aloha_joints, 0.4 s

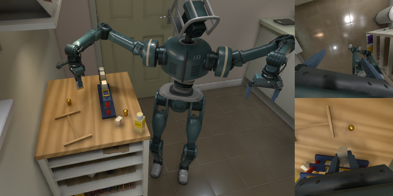R joints 31 112 -33 94 -71 89 34, 304 -580 1140, 0 -1 -100, -67 -74 0, 25. L joints 14 116 5 119 122 -94 28, 309 382 1209, 0 0 -100, 0 -100 0, 110. Torso joints 472. Base. Camera 1250 3 1845, -78 -15 -61, -20 98 2
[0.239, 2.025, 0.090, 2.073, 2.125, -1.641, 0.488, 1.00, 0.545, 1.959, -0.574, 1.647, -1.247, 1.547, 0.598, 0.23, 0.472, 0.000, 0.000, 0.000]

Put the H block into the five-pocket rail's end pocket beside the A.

[0.242, 2.025, 0.089, 2.070, 2.126, -1.644, 0.485, 1.00, 0.211, 1.820, -0.048, 1.644, -1.312, 1.707, 0.329, 0.00, 0.471, 0.000, 0.000, 0.000]
